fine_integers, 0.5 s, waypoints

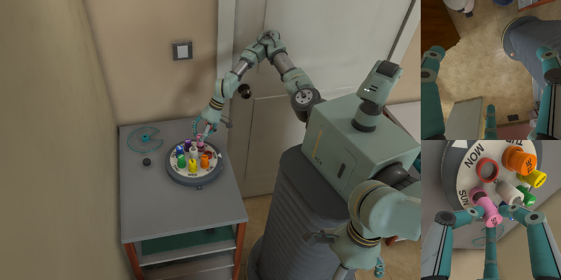R 343 -473 934, 47 7 -88, 88 6 47, 27, tips 0 -21 146, 19 11 146, -19 11 146. L 337 301 1220, 0 0 -100, 0 -100 0, 142, tips 0 82 147, 71 -41 147, -71 -41 147. Base. Camera 725 472 1930, -29 -64 -71, -91 41 0
34294,-47275,93402,18890,20392,5422,2707,0,-2066,14597,1907,1110,14593,-1890,1103,14608,33727,30070,122006,31410,24,-19,14210,0,8201,14657,7110,-4105,14652,-7109,-4104,14653,0,0,0

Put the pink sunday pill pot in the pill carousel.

34225,-47286,91573,18851,20425,5182,1153,0,-1448,14362,812,647,14170,-745,667,14160,33743,30076,122003,31409,22,-16,14210,0,8202,14656,7110,-4105,14652,-7110,-4104,14652,-2,10,1
